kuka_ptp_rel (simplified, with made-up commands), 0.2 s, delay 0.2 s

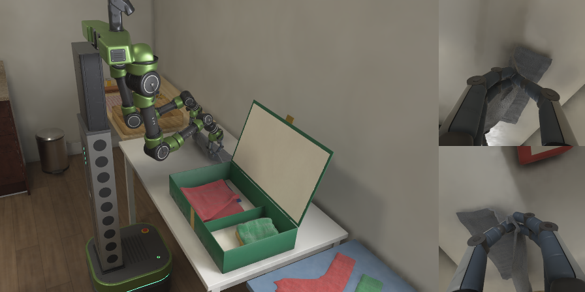R joints -21 4 102 -19 -69 -151, 537 -87 87, 2 0 -100, -99 13 -2, 1, tips 0 -5 145, 12 10 148, -12 16 144. L joints -6 3 109 -15 -73 -158, 541 203 116, 2 0 -100, 96 29 2, 0, tips 0 9 145, 12 -6 146, -12 -6 146. Torso joints 678. Base. Camera -389 -1829 1185, 42 77 -47, 89 -46 5

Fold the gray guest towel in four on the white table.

R: PTP_REL {A1 0.22, A2 1.76, A3 -2.37, A4 0.41, A5 0.66, A6 -0.71}
R: GRIP(0.0)
L: PTP_REL {A1 0.60, A2 1.52, A3 -2.56, A4 0.25, A5 0.60, A6 0.04}
